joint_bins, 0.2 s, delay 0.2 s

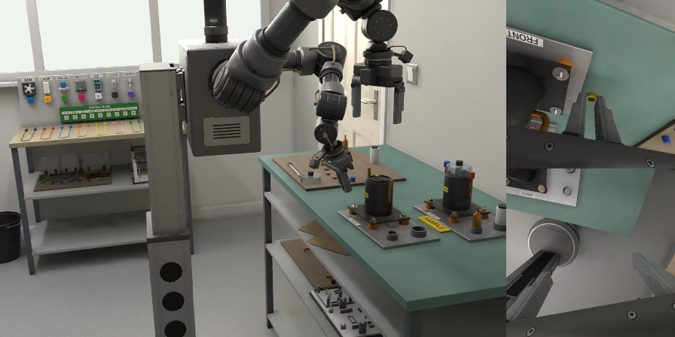R joints -29 139 49 131 -65 35 142, 389 -301 392, 0 0 -100, 50 -87 0, 110. L joints 91 4 -120 116 -72 -29 31, 455 94 82, 34 5 -94, -16 99 0, 13. Torso joints 836. Base. Camera -136 -1605 666, 16 95 -28, 98 -18 -3

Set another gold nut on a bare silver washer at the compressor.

127 129 128 128 129 127 129 255 123 126 127 122 131 127 120 21 129 128 128 128
